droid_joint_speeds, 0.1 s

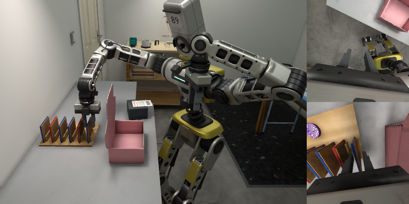R joints 111 34 -124 88 -71 69 -9, 496 -198 88, -1 0 -100, -81 58 0, 27. L joints 155 62 -115 117 -48 107 -149, 290 260 341, 0 0 -100, -42 -91 0, 40. Torso joints 419. Base. Camera 843 738 698, -55 -70 -45, -80 60 4

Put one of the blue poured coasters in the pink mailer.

[0.01, 0.02, -0.01, 0.04, -0.03, -0.04, 0.03, 0.75, 0.00, 0.00, 0.00, 0.00, 0.00, 0.00, 0.00, 0.64, 0.000, 0.000, 0.000, 0.00]
